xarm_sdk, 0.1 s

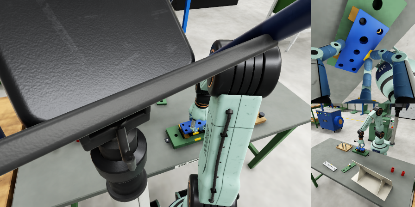R 276 -159 85, -5 -3 -100, -100 1 5, 45, tips 0 -48 146, 12 19 141, -9 19 141. Base. Camera -119 211 759, 64 -25 -73, -33 -94 3
arm.set_servo_cartesian([275.8, -158.6, 85.0, 177.4, -1.6, -90.5])
arm.set_gripper_position(266)
arm.move_thumb(0.0, -47.7, 146.4)
arm.move_index(11.8, 18.8, 141.3)
arm.move_middle(-8.9, 18.9, 141.1)
base.move(0.0, 0.0, 0.0)

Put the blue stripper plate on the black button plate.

arm.set_servo_cartesian([275.8, -158.6, 79.0, 177.5, -1.5, -90.5])
arm.set_gripper_position(179)
arm.move_thumb(0.0, -11.2, 135.3)
arm.move_index(7.8, -4.9, 132.5)
arm.move_middle(-3.8, -7.8, 130.1)
base.move(-0.1, 0.1, 0.0)
